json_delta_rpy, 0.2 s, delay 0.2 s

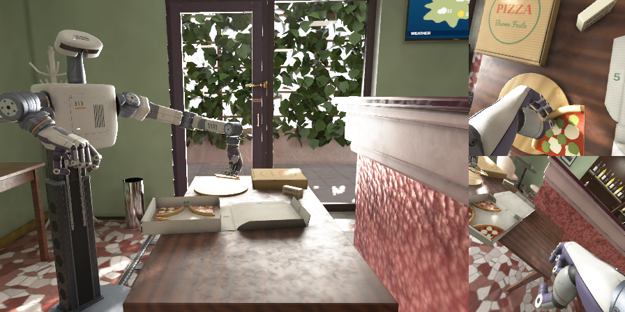R 565 -301 1084, 6 5 -100, 76 64 8, 28, tips 16 17 107, 16 77 108, 6 44 74, -9 40 66, -21 39 60. L 492 474 914, -5 -64 -77, -6 -76 64, 10, tips 15 -36 124, 21 -61 125, 4 -60 125, -12 -55 121, -28 -58 110. Base. Camera 1383 -730 1282, -57 80 -18, 81 58 -1

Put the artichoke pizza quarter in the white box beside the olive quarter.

{"right": {"grip": 0.30}, "left": {"position": {"x": 17.0, "y": -42.6, "z": -0.2}, "rotation": {"roll": 0.1, "pitch": 0.1, "yaw": -0.6}, "grip": 0.00}}
